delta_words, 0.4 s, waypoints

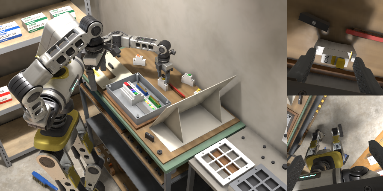R -185 748 969, 0 100 0, -19 0 -98, 110. L 83 1194 1531, -1 100 0, 56 0 -83, 64. Base. Camera 1281, -2 66 76, 100 3 0

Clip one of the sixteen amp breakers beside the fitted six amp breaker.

R right 0 L down 17 near 1 tipaway 0 B500500500
